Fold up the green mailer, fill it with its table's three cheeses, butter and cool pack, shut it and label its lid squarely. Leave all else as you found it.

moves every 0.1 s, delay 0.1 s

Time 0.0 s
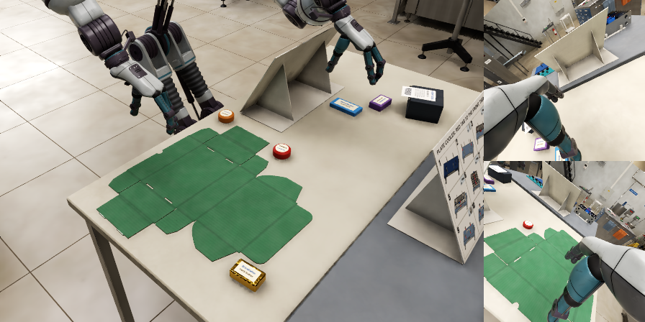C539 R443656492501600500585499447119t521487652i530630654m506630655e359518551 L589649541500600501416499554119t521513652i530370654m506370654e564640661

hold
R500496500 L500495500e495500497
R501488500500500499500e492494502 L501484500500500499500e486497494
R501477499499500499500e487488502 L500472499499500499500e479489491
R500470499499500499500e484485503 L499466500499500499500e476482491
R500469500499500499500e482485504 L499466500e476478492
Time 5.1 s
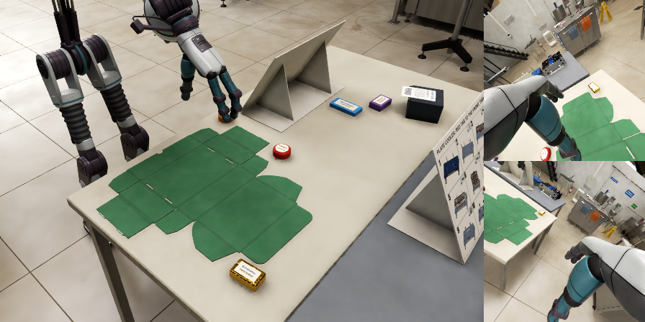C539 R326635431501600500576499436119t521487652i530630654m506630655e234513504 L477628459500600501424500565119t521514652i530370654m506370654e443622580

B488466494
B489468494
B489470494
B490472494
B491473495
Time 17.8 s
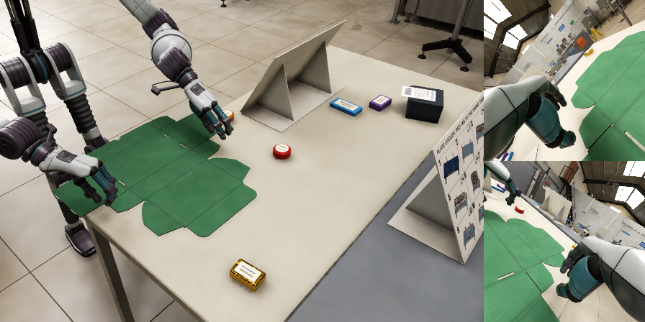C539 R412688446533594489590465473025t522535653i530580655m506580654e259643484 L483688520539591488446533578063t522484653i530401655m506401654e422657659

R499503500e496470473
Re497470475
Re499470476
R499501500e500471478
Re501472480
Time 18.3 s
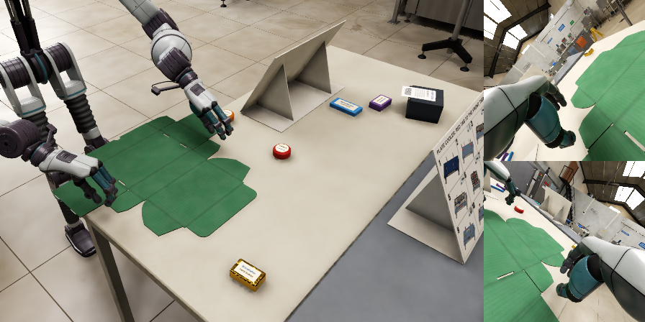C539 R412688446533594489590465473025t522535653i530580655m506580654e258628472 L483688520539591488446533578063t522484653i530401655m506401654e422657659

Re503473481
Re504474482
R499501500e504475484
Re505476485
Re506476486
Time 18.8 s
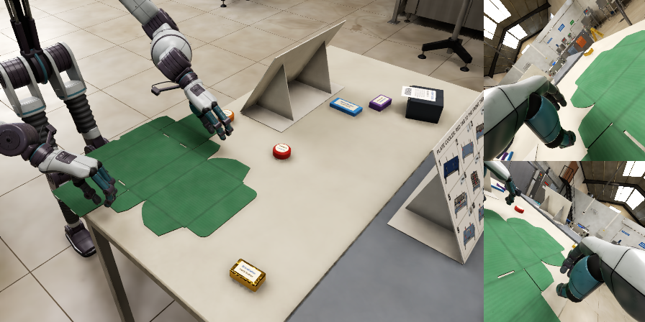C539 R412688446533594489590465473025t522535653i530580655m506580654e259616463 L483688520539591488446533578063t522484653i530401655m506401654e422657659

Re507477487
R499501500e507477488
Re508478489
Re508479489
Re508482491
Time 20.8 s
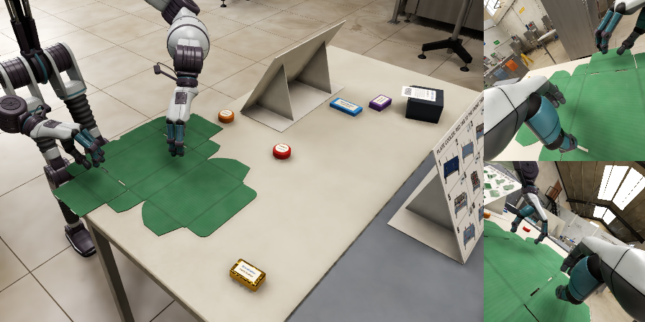C539 R394684485554581477576442471035t521530653i530585655m506586654e237624476 L450690507490599500515502599081t522493653i530391655m506391654e447636644

R480502549497503491500e481524529 L463507479508527516500
R480502548496502491500e483523529 L463506478508527516500
R480502549496502491500e484522529 L463507478508527516500
R480503548497503491500e486523530 L462509479508525515500
R483507547497503491500 L462512479506519511500
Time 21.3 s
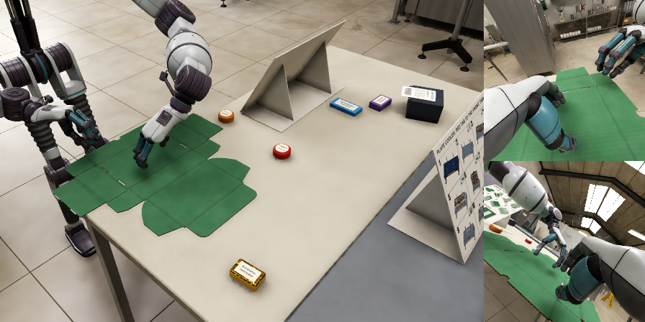C539 R386685507563572471566431471035t521530653i530585655m506586654e230633488 L432693499471593521555499584081t522493653i530391655m506391654e444635620

R487516545497502492500 L465519482504512507500
R498529535497502492500 L477522489502506504500
R508536523497502492500e514531529 L492518496
R509529511498502495500 L499516501
L500514502502500499500m498493503
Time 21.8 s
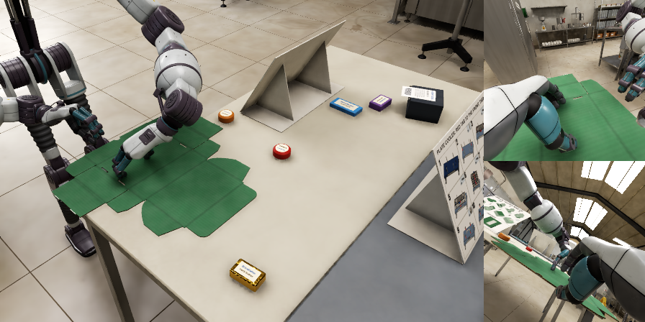C539 R385697525571560463554420473035t521530653i530585655m506586654e232649506 L420698493465589528567503575079t522493653i530391655m508396651e436636601

R501501498500500500500 L499513502
Lm497493504
Lt499500500m496491504
Lm496490505
Lt499499500m495488505
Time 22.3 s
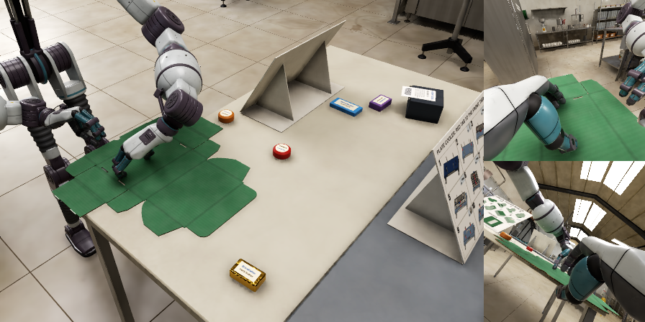C539 R384697525571560463554420473035t521530653i530585655m506586654e232649506 L420698493465590527567503574079t522494653i530391655m508397652e436636602

R503498497 Lm495487505
R503497496 Lm494485505
R504497495 Lt499500500m494484505
R503498495 Lm494483505
Lm494482504
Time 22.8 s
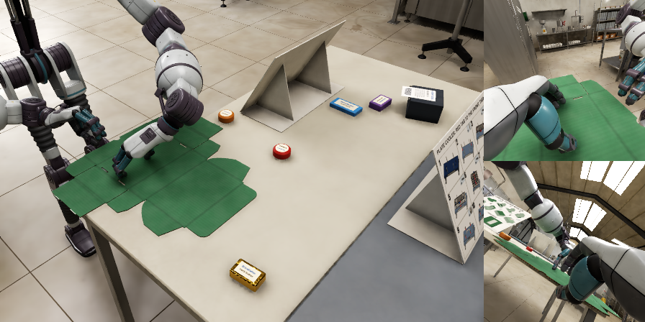C539 R385697524571560463554420473035t521530653i530585655m506586654e232649506 L420698493464590526567505574079t521493653i530391655m507396654e436637602

Lm494481504
Lm493480503
Lm493479503
R506506494 L498514501m493478503
R512514489 L498512501m493477503
R518514484 Lm493477502
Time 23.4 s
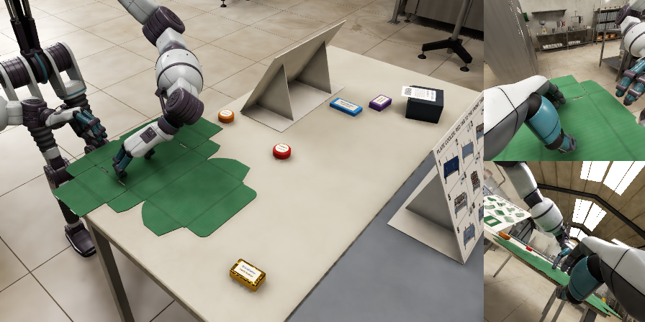C539 R386698523571560463554420473035t521530653i530585655m506586654e232649506 L421697493464590526567505574080t521493653i530391655m506395655e436637603

R520507482 L498513499m494477501
R515494486502501502500 Lm494480501
R508482492503502505500e502496494 Lm495483501
R505474495504503508500e501495493
R508472493505504509500e505496492 Lm495489501
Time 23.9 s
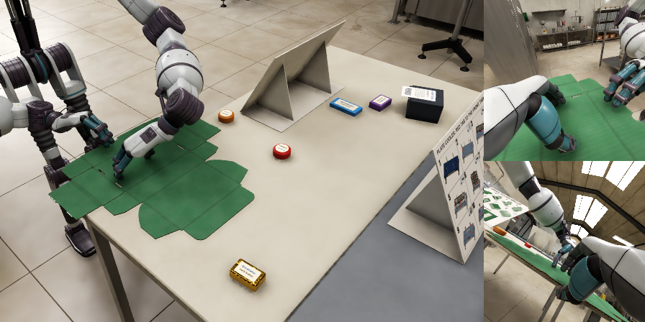C539 R393695517567565464557424469038t521527654i530585655m506586654e237650504 L421697493464590526567505574087t521494653i530391655m505381655e436636602

R511474491506505510500t500504499e511499491 Lm496493501
R515474488506505511500 Lm496495501
R517479486505505511500t501508499 Lm497497501
R520482483505505509500t501510499 Lt501500500m497499501
R520487482505505508500t501511498 Lm497501501
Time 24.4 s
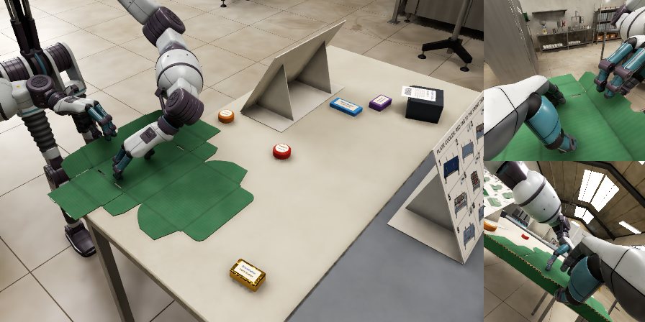C539 R398685512552578466566437458041t521524654i530585655m506586654e243650499 L420697493464590526567505574086t521493653i530391655m505382655e436637603

R521490481505505507500t501512498e528501490 Lm497502501
R522496481503505506500t501512498e528502492 Lm498503501
R522500480503505505500t501512498e527504495 Lm498504501
R520506482502505504500e522505498 Lm498505501
R517508483502504502500 Lm498506502
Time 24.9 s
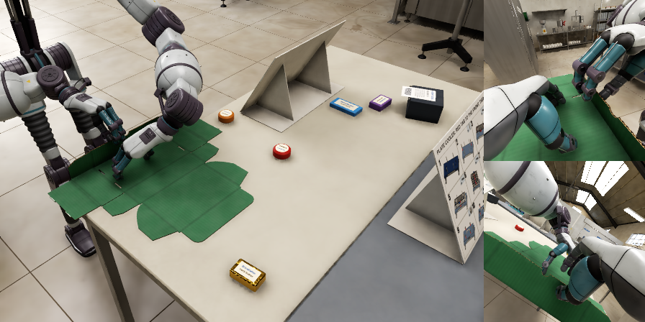C539 R408683503540586468568449447034t522531653i530585655m506586654e258652495 L420697492464590526567505574085t522493653i530391655m505384654e436637602

R514508486501503502500t500508499 Lm498507502
R511510488501503502500 Lm499508502
R508508492t499505499 Lm499509501
Rt499503499 Lm499510501
R498500500502501503500t500502500 Lm499511501
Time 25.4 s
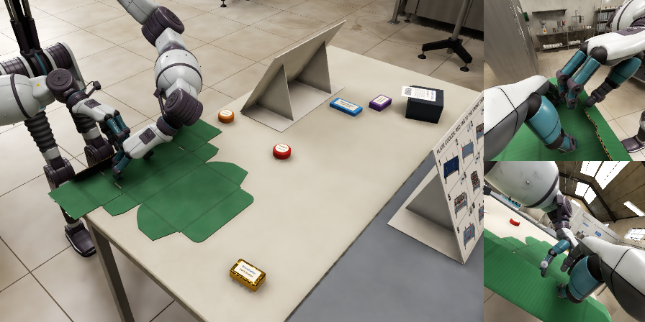C539 R413685499537587469567451444030t522535652i530585655m506586654e263654495 L420697492464590526567505575085t522493653i530391655m505385654e436636602

R493495504505502507500t500501500 Lm499512501
R487494509507503509500t499499500 Lm499513501
R482497514508502509500t499500500i500499500m500499500e501498496 Lm499513501
R476505519506498507500t500498501i500495500m500496500e490495496 Lm499514501
R473511521503494505500t500502500i500497500m500499500e478492496 L501511506m499515501
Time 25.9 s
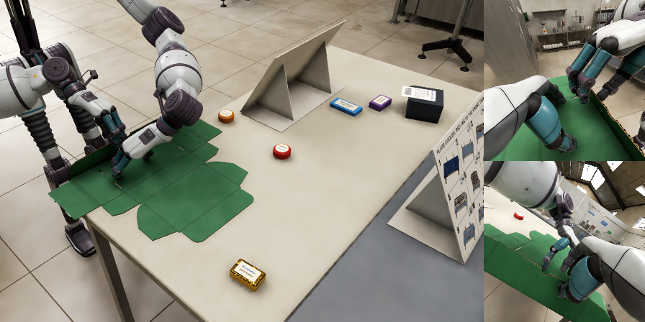C539 R405684506526594479571467438029t521535653i530584655m506584654e263652493 L420697492464590526566505575084t522493653i530391655m506387654e436637602

R479511516501494503500t501504499i500497499m500499499e481493498 L501504506
Rt501507499i500497499m500498499 L502495505m499514500
R500502501t500506499i500496499 L513493498502500495500
Rt499497501i500500501m500499501 L528493487497500491500m500501500
R498502502t499494501i500498501m500497501 L537497482493500489500m501492500
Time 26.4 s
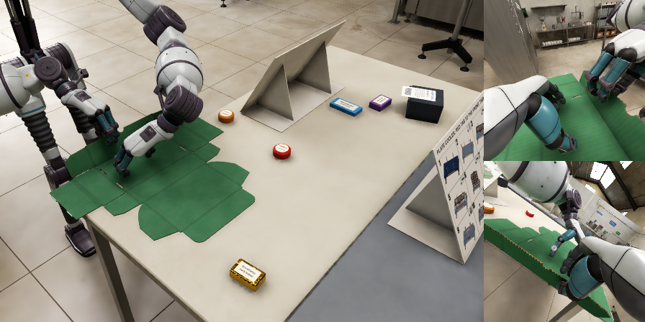C539 R400686510525595480575469442020t522540652i530579654m506582654e258651493 L426695490470592526567501575076t522493653i530391655m505402655e438634601

R494504504i500498501m500496501 L537500481492500489500m501490500
R493504504i500495500m500495500 L537501482492500489500
Ri500494500m500495500 L536500482491500489500m500496500
Ri500494500m500495500 L525507487494500492500
Ri500494500m500495500 L511514495497500496500
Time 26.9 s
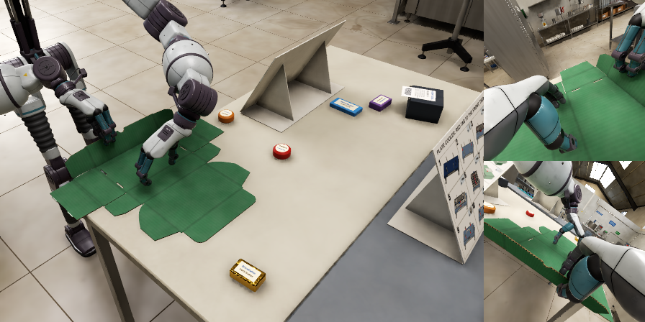C539 R398686511525595480575469442019t521534653i530573655m506575655e256651494 L444695480486598512567500574082t522493653i530391655m506391655e440628595

Ri500494500m500495500 L501519500
Ri500494500m500495500 L500517501
Ri500495499m500495499 L499513501
Rm500494499
Rt501507499i500495498m500499499 Lm499498501
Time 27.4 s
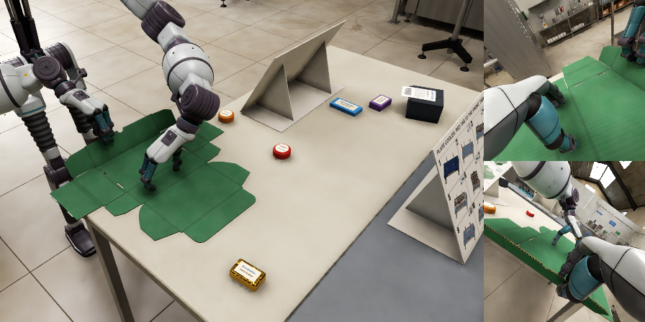C539 R398687511525595481575469442012t521534653i530565655m506568654e256651494 L444698479487599510567502574081t522493653i530391655m506393653e438629595

Rt502517496i500490496m500497498 Lm499497502
Rt503526492i499484493m500495497
Rt503526491i499483493m500493497 Lt499499500m499496502
R501501499t502524491i499481492m501494497
R501502500t502524491i499479491m501495498 Lm499495503
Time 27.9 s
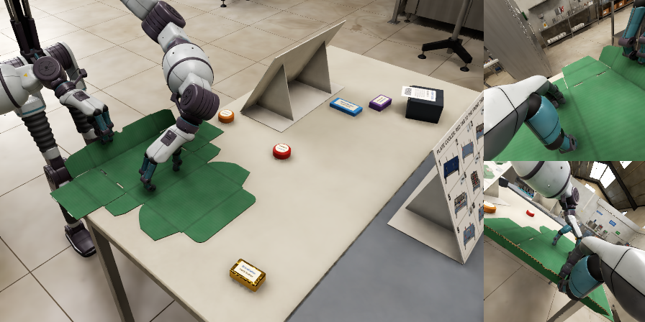C539 R398687511525595481575469442000t522543652i529562654m506561651e256651494 L444699479487599509567502574081t522493653i530391655m506393653e438630595

Rt502525491
Rm500496499 Lm498495503
Lm498494503
hold
R504495497502499502500 Lm498493503
R511476491505500506500
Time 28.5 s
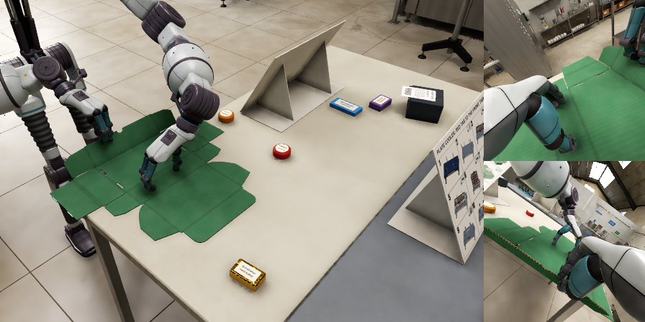C539 R398687512525595480575468442000t522542652i531561654m506560652e256651494 L444698479487599509567503574081t521494653i530391655m506393654e438630596

R518459485508500509500e534488477 Lm499492503
R523453480509499511500e543484472
R526456477510499511500e547483474 Lm499491502
R530459474510499511500e550483477 L500512501
R533461470510500511500e552481480
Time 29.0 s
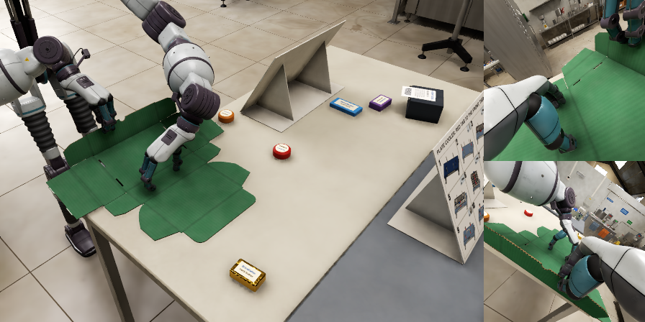C539 R406668504510599495578489439000t522543652i531561654m506560652e276644482 L444698480487599508567503574081t521493653i530391655m506392655e439630596

R537467467509500511500e553481483 Lm498491502
R539473465509500511500e553480486 Lt500500501m498491502
R540479464509500511500e551480489 Lm498490502
R529486473507500507500i497479490m500495497
R502498499500500498500 Lm500492501
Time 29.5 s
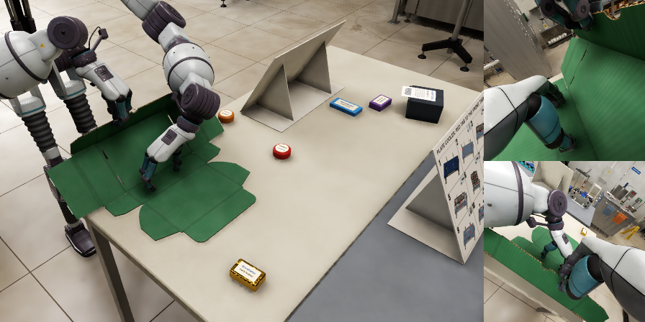C539 R420655490493599510578512439000t522543652i531561654m506561653e297636476 L445698479487599508567503574081t521493654i530391655m504390655e439630596

R474513524493500492500t504524491i498485493m500496498 Lt500503500m501494501
R460524535490500489500i498487493 Lt500498500i500504500m501501500
R461528533490500488500i498486492 Lt500492500i500508500m501505500
R465534530490500489500t505523491e446517515 Lt502486500i500510500m502507500
R469539528491499490500 L499507503i500506500
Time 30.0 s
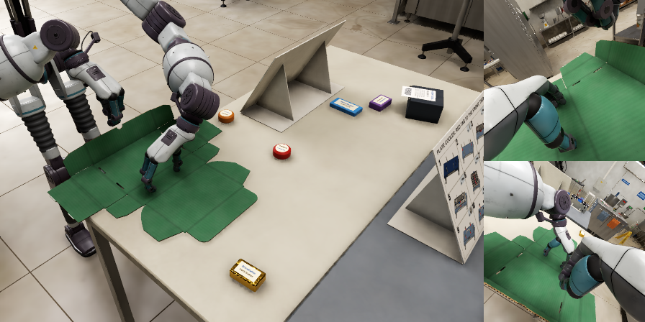C539 R410662500505600500579496438000t520549651i529560653m506559651e278643481 L444698479488599509566502575078t521492654i530397655m504390654e438630595

R473541526491499490500 L499497503t501490499i500501500m502505500
R477540521492500491500 L498488507500501498500t500499499i500496500m501503500
R483534516493500492500 L497483516494501492500t499506500m500504501e515504539
R488528512494500493500 L495485527489501487500t499509500i500494500m500499501
R491525510496500495500e481504511 L492494537486500483500t500509500i500493500m500496501
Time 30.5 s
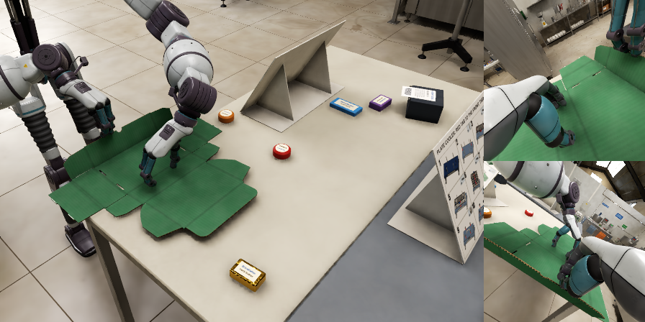C539 R400680509521597485576474441000t520550651i531560653m506559651e260650491 L444693483496600504567500574068t521485654i530397655m506396654e444631609

R494521506497500497500 L488499540484501481500m500495500
R496515503498500498500t504517493i498483493m501495499 L486502541482501481500t500504500
R498509501t503513495i498486495m500497500 L484507540482501481500
Rt503509497i499488496m500498500 L485507540482501480500
Rt503507498i501491497m499500500 L485507540482501480500
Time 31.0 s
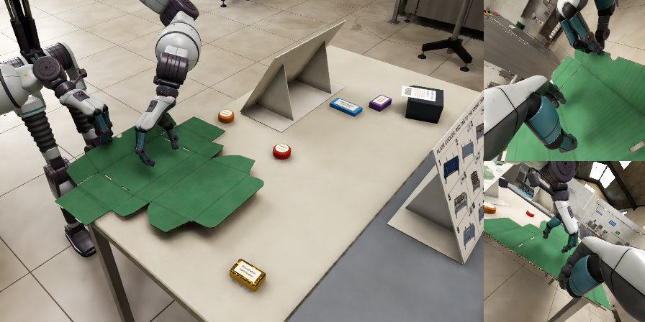C539 R398687512525595481575468442000t520549651i528560654m506558652e256651494 L441692500525594477568500574082t521493653i530391655m506391655e445637641

Rt502503499i499499499m500505501 L486514539484501482500
Rt502492501i500512502m499516502 L487522535486501484500
Rt501483502i501525501m500522503 L492524523490501489500
Rt501482502i500525501m500522501 L497522510
Rm501514500 L500515501
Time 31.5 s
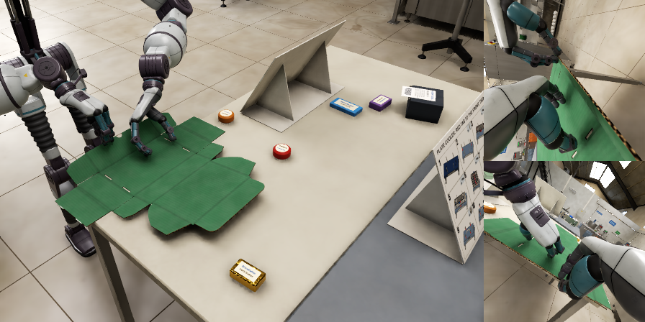C539 R398687512525595481575469442019t521537653i530576655m505577655e256651494 L436698517549573453569500573082t521493653i529391655m506391655e435644671

Rt500496500 L500512500
hold
Rm500501500
hold
Li504499500
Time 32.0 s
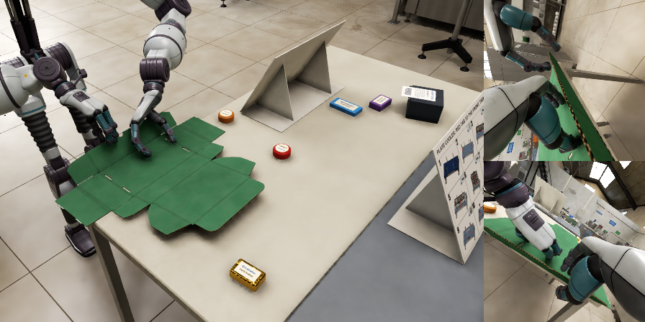C539 R398687512525595481575469442037t521529653i530587655m506587654e256651494 L435699517548572451569503572082t521493653i526392654m506391655e435644672

R501500499
R501489499 Li505498501
R500476498
R495469485504500500500t500496500i500504500m500504500 Li506498501
R488472468509501500500t500493500i500507500m500507500e484470472 Li506498500
R495479454515503500500t500490500i500510499m500510500 Li507499500
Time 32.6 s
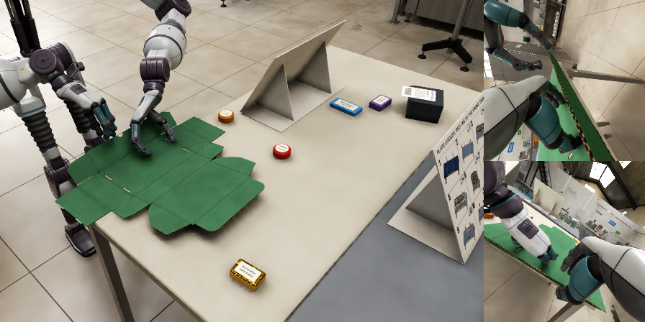C539 R396678509525595484575470441041t521528653i530589655m506589654e253645488 L436699517548572451569503572082t521494653i527391655m506391655e435644672

R509487447520504500500t500491500i500509499m500509500 Li507499500
R519494445523504500500i500506500 Li507499501
R522499444524504499500e504476478 Li507498501
R522502444523505499500e507479480 Li507498501
R521503443523505499500 Li507498500
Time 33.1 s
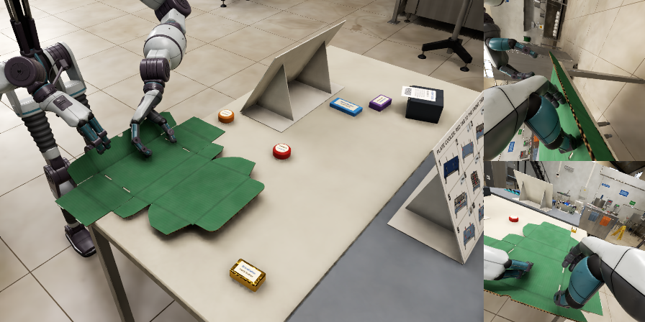C539 R401674484526595517571493430062t521518653i530599655m506600654e253632476 L436699516548572451569504573082t521494653i529391655m506391655e435644672

R521504442523505498500 Li507498500
R522506443523505498500
R523508444523505498500
R524510445522505499500
R524512446522505499500 Li507498501
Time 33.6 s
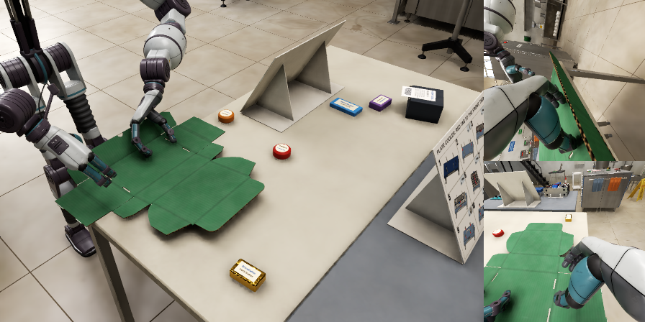C539 R411675457531580552565521427062t521517653i530599655m506600654e265628470 L436699516549572451568504573082t521494653i529391654m506391655e435644672

R525513447522505499500
R524514448521505499500
R524513450521505499500 Li508497500
R521512455518505500500
R518511462515504500500
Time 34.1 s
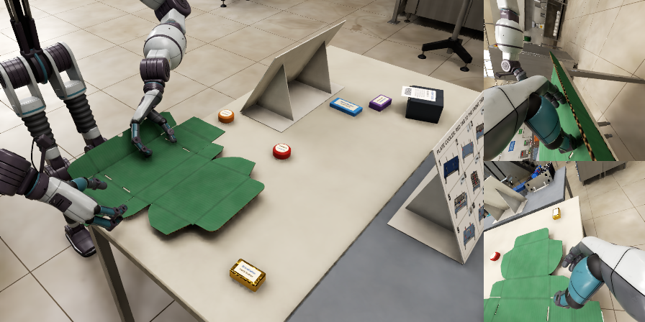C539 R423680432538552576562547437062t521517653i530599655m506600654e293630470 L436699516549572450568504573082t521494653i530392655m506391655e435644672

R516510467513504500500
R512507475510503500500 Li507497500
hold
hold
R499502499
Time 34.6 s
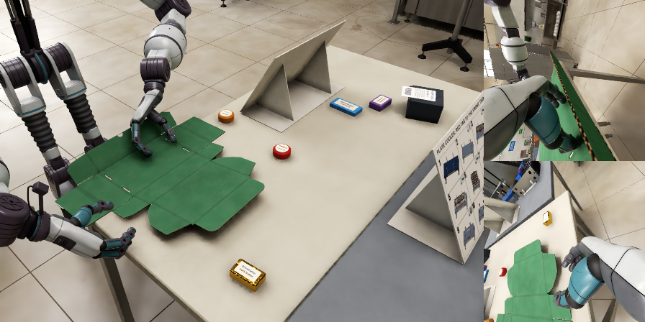C539 R429683420542537583560557444062t521517653i530599655m506600654e311625470 L436699516548572450568504573082t521494653i530391654m506391655e435644672

hold
hold
Li506497500
hold
R501502499
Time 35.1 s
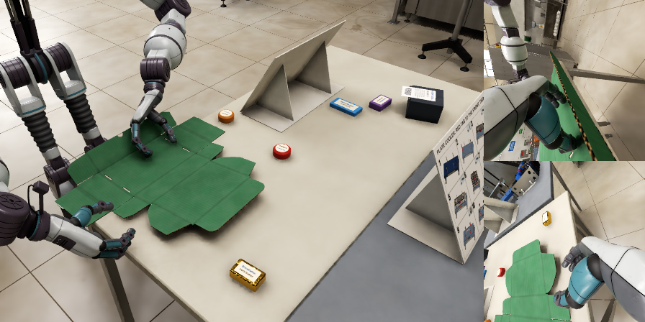C539 R428683420542539582560557443062t521517653i530599655m506600654e310625470 L436699516549572450568504573082t521494653i530391654m506391655e435644672

hold
Li506497501
hold
hold
R515509502500498500500 L499512501
R529516504500497500500 L499513501
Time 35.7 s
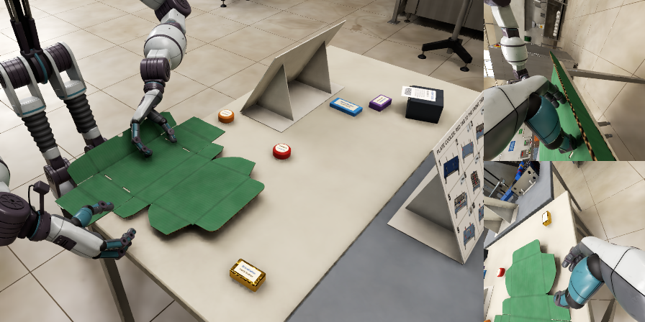C539 R429684420541539583560557444062t521517653i530599655m506600654e314625471 L436698516549572450568504573082t521494653i530391655m506391655e435644672

R534517507500496500500
R525513504 Li506496500
R516508503499498501500e554464510
R507504501e536473507
R502501499 Li507497500
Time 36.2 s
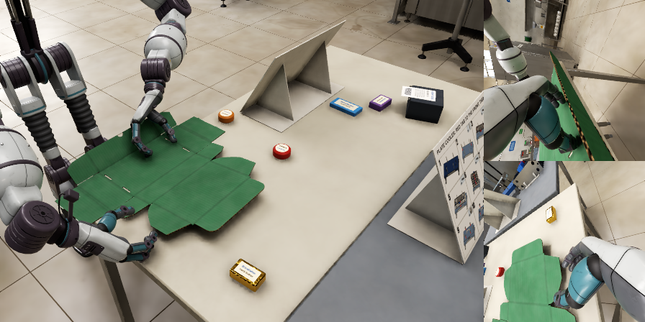C539 R441689423537538585563557447062t521517653i530599655m506600654e339613475 L436699517548572450568504573082t521494653i529391655m506391655e435644672

hold
hold
hold
hold
R501501499501501501500i500499500m500499500e497502499
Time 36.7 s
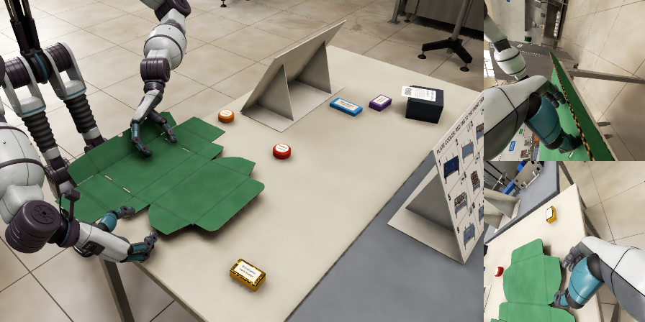C539 R440690423537539584563557446062t521517653i530599655m506600654e343610475 L436699516548572450568504573082t521494653i529391655m506391655e435644672

R501498497502503503500t500497500i500502500m500502500e477517495 Li507497500
R499495498504506504500t500493500i500506500m500506500 L499512500
R497493498505508505500t500490500i500510500m500509500
R498491499506510507500t500489500i500511500m500511500
R501489500508512509500t501489500i500511500m500511500 Li508497500
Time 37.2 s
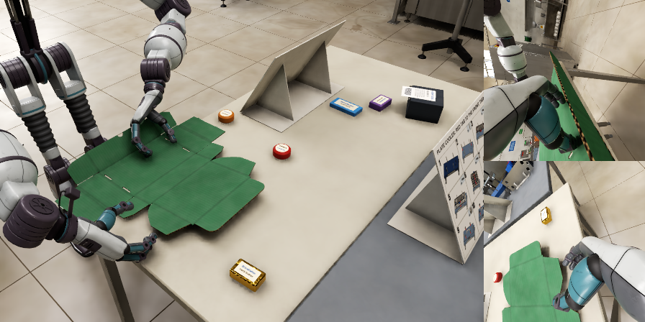C539 R440687422542537583554564445077t521509653i530607655m506607654e330618473 L436699516548572450568504573082t521494653i529391654m506391655e435644672

R502491501510514510500t501489500i500510500m500511500
R505491499510515510500t500489500i500510500m500511500
R506493499510516511500t500489499i500509500m500511500
R508494499510516511500t500490498i500509499m500511500
R509496500509514511500i500507499
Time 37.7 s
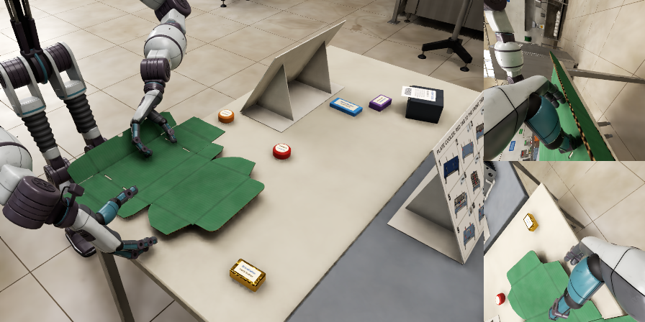C539 R442681422556532576526581447113t521492653i530625655m506625655e319622471 L436699516549572450568504573082t521494653i530391654m506391655e435644672

R510498500508512510500t500496499 Li507497501
R509499501506510508500
R507503503505508506500
R506506505503505504500
R506509506
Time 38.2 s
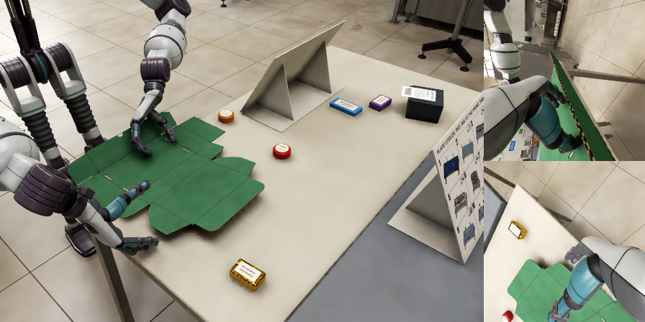C539 R447681423566532568504589455119t521486652i530628654m506630655e321621470 L436699516548572450568504573082t521494653i530391655m506391655e435644672

R508508510
R512506514
R515504518e504502504
R517503520e505502504
R512496518500498499500t500509501i500499500m499498499e498503501
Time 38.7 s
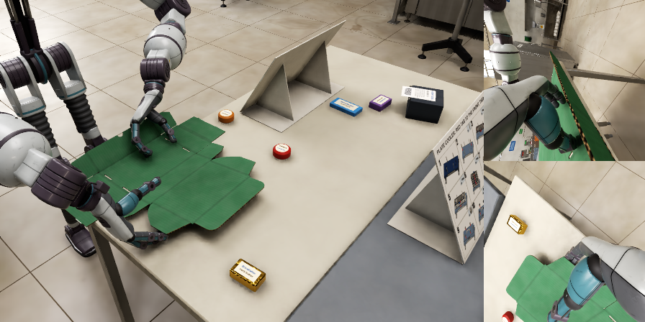C539 R453682430566533568503589454119t521486652i530629654m506629655e323622472 L436699516549572450568504573082t521494653i530391655m506391655e434644672

R504485514499496497500t500513502m499494500e488504496
R494474511496493494500t500514501m500491500e476503492
R487469513493489490500t500512500m500490500e468504491
R481473518491485488500t500511500m500489500
R475479521489482486500t500511500m500489500
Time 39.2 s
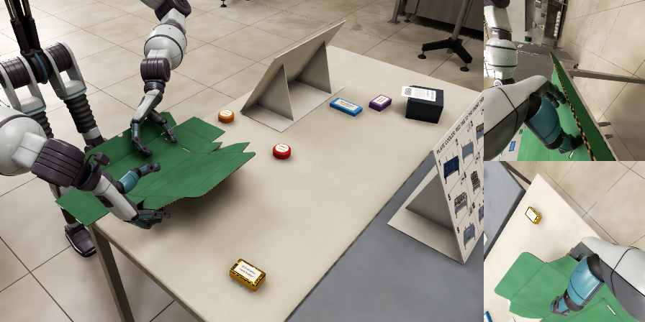C539 R449670439559533574520582447094t521506653i530623655m506616654e310624469 L436699516548572450569504573082t521494653i530391655m506391655e435644672

R471484524486481483500m500489500 Li507496500
R467492527484482481500t500506500m500489500
R465499529483483479500t500504500m500495500
R466505530482484478500m500501500 Li507496500
R469512530481486478500t500498500m500499500
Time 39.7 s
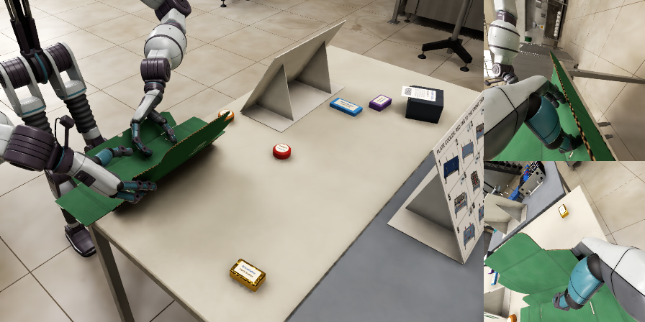C539 R435666452548540578556554438079t522515653i530623656m506606655e289631471 L436699516548572450569505573082t521494653i530391655m506391655e435644672

R472518530482489478500t500505500i500499500m500496500e454523520
R479517523487493483500t501516499i500493502m500492499
R489511512494497491500t502527496i500486502m500488498
Rt502524495i500488502m500489498
Rt501520495i500488500m500486498
